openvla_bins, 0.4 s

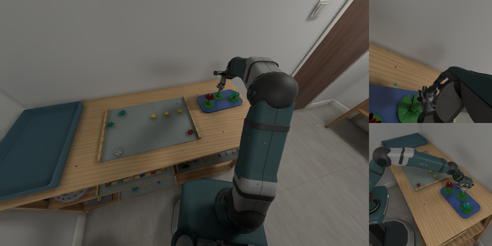R 242 -245 823, -8 59 80, 22 -78 59, 20, tips 17 22 106, 17 70 108, 6 44 63. Camera 615, 0 -61 -80

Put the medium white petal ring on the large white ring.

128 128 128 128 128 128 57 128 123 129 127 134 129 128 127 128
